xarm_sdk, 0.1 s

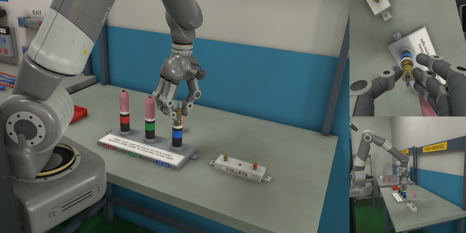R 511 14 151, -3 1 -100, -95 30 3, 18, tips 0 -23 176, 30 23 178, 0 18 180, -30 24 178. Camera -243 -601 570, 70 58 -41, 65 -76 3
arm.set_servo_cartesian([511.3, 14.4, 150.8, 178.3, 0.1, -107.4])
arm.set_gripper_position(102)
arm.move_thumb(0.0, -23.2, 175.8)
arm.move_index(30.3, 23.4, 178.1)
arm.move_middle(0.0, 18.3, 180.1)
arm.move_ring(-30.3, 23.7, 178.0)

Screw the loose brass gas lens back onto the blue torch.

arm.set_servo_cartesian([514.5, 13.5, 150.7, 179.1, 0.1, -107.5])
arm.set_gripper_position(24)
arm.move_thumb(0.0, -22.2, 175.8)
arm.move_index(30.3, 24.4, 178.1)
arm.move_middle(0.0, 12.3, 178.1)
arm.move_ring(-30.3, 24.7, 178.0)
